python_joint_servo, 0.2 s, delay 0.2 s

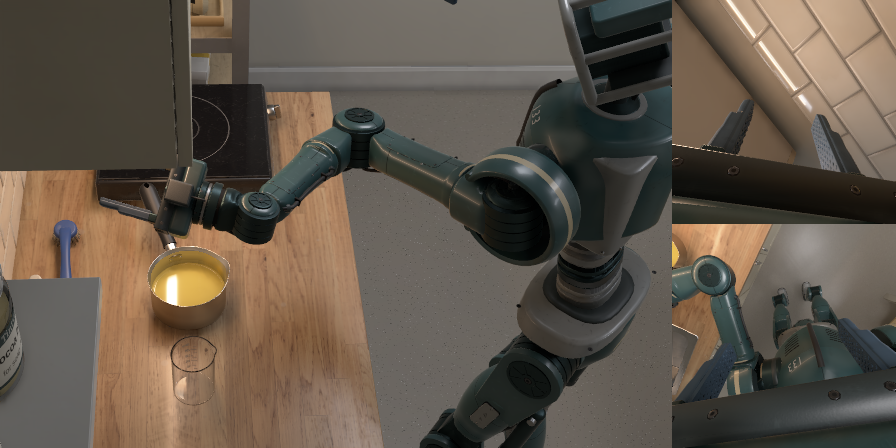R joints 156 -3 -99 55 -26 115 -112, 284 51 566, 0 0 -100, 0 -100 0, 110. L joints 80 -7 80 110 12 -70 134, 497 606 387, 85 50 16, -33 75 -57, 63. Torso joints 483. Camera -389 1318 1468, 40 -57 -72, -77 -63 7
right.servo_j([2.726, -0.061, -1.736, 0.953, -0.446, 2.013, -1.953])
right.gripper.move(0.110)
left.servo_j([1.398, -0.126, 1.402, 1.914, 0.216, -1.214, 2.337])
left.gripper.move(0.063)
torso.move(0.483)

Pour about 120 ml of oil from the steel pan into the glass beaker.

left.servo_j([1.357, -0.108, 1.288, 1.815, -0.117, -1.302, 2.323])
